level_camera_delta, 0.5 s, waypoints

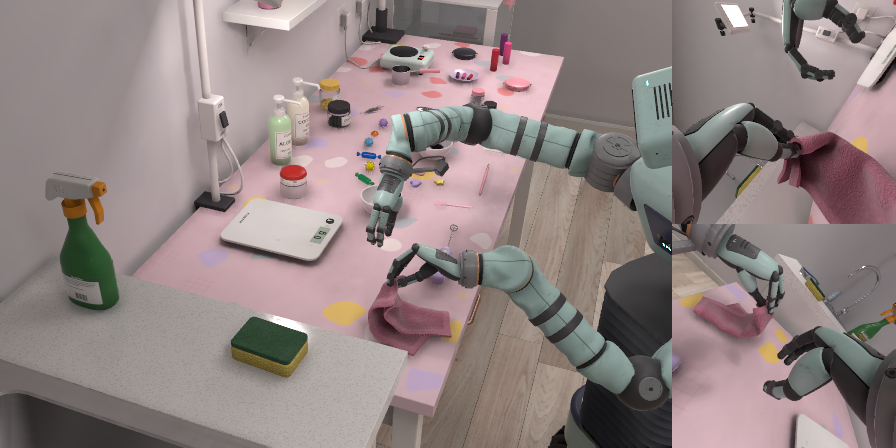R 96 819 1176, -8 98 -16, -46 -18 -87, 36, tips 13 15 104, 18 64 105, 3 64 105. L 107 819 1042, -80 59 -12, 60 76 -26, 0, tips 15 -29 107, 23 -41 105, 5 -40 106. Camera 917, 0 56 83, 100 -1 0

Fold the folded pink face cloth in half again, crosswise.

R500500499500500500501t500500500i500500500m500500500 L488514506500500500500t500474491i493511495m499507496
